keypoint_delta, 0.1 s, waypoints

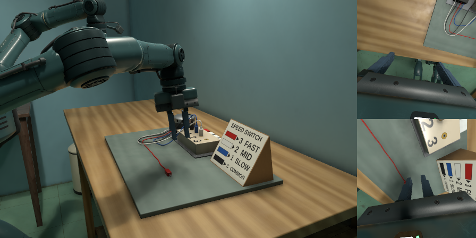R -1 252 751, 11 99 -6, 98 -10 16, 24. L -285 98 1065, 0 100 0, 38 0 -93, 110. Base. Camera 354, -1 27 96, 100 3 0

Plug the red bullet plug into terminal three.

R481510504508489444507491450 L500500500 B500500500
